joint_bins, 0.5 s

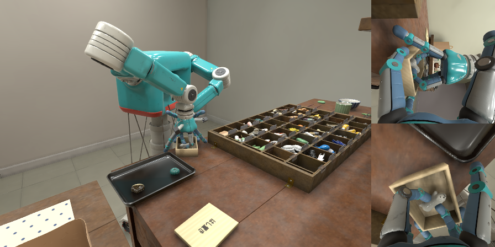R joints 96 80 -114 135 82 -58 -68, 321 -303 13, -1 1 -100, -77 64 1, 15, tips 0 -14 111, 86 0 116, 0 14 111, -87 0 116. L joints 86 -4 -107 96 -32 -63 -14, 305 -263 68, 44 -90 -4, 65 28 71, 126, tips 0 98 105, 66 0 124, 0 -66 124, -102 0 102. Torso joints 371. Camera 625 -924 373, -41 84 -35, 90 43 -3

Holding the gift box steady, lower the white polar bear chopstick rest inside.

124 125 127 126 123 130 130 0 128 128 128 128 128 128 128 128 128 128 128 128 128 128 128 128 128 128 128 255 128 128 128 128 128 128 128 128 128 128 128 128 128
